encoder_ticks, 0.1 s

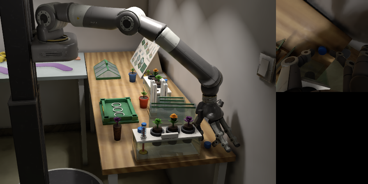R joints 34 83 3 43 -23 58 16, 687 -414 40, 4 -7 -100, 48 -87 8, 47, tips 0 -36 176, 30 123 159, 0 34 178, -30 122 159. Torso joints 898. Base. Camera 132 -1495 734, 20 90 -38, 98 -21 2
2432,2987,2084,2542,1788,2714,2235,47,0,-36,176,30,123,159,0,34,178,-30,122,159,898,0,0,2048

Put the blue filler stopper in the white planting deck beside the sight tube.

2431,3003,2083,2527,1790,2710,2235,47,0,-36,176,30,125,157,0,34,178,-30,125,156,899,0,0,2048
